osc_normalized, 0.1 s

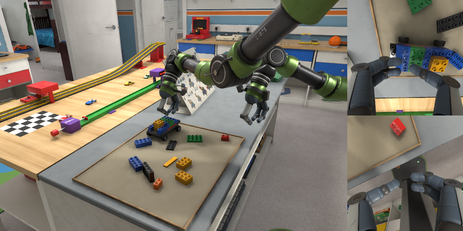R 302 1 118, 0 0 -100, -14 -99 0, 21, tips 0 -19 130, 12 18 131, -12 18 131. L 651 75 81, 0 0 -100, -9 100 0, 14, tips 0 16 129, 12 -15 130, -12 -15 130. Base. Camera -46 802 533, 62 -67 -41, -74 -67 -3

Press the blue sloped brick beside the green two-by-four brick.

[0.000, 0.000, 0.000, 0.000, 0.000, 0.000, 0.67, 0.000, 0.000, 0.000, 0.000, 0.000, 0.000, 0.000, 0.000, 0.000, -0.004, 0.000, -0.025, 0.000, 0.000, 0.000, 0.78, 0.000, 0.000, 0.000, 0.000, 0.000, 0.000, 0.000, 0.000, 0.000, 0.000, 0.000, 0.000]
